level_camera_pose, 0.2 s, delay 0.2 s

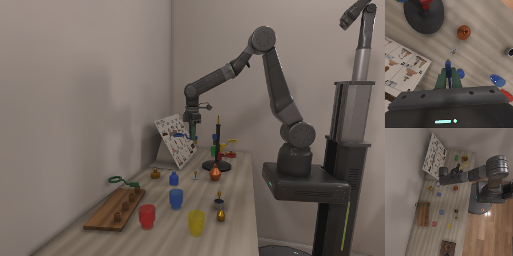R 4 240 1071, 1 100 0, 37 -1 -93, 12. Base. Camera 450, 0 18 98, 100 -2 0
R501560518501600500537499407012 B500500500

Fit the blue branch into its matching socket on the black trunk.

R516553536501600501546500411000
